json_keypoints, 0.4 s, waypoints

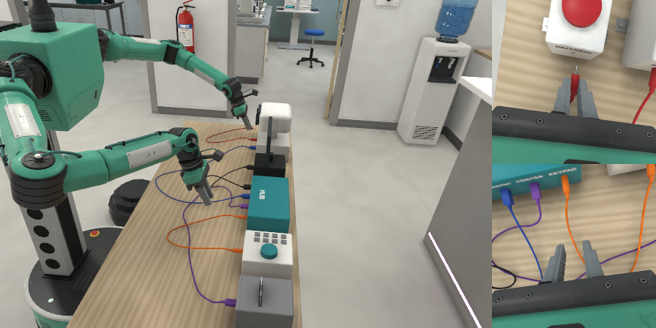R 618 -260 926, 34 0 -94, -1 -100 0, 25. L 699 399 870, 42 0 -91, 0 -100 0, 11. Base. Camera 775 -1107 1573, -5 85 -52, 100 8 4
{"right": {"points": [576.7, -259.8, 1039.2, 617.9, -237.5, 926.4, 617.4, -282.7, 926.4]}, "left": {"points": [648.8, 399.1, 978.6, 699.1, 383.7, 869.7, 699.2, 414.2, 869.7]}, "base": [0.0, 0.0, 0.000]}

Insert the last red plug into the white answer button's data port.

{"right": {"points": [576.4, -260.4, 1038.5, 618.1, -237.8, 926.0, 617.6, -283.1, 925.8]}, "left": {"points": [659.0, 407.2, 979.2, 709.3, 397.0, 870.3, 709.3, 417.0, 870.2]}, "base": [0.2, 0.0, 0.000]}
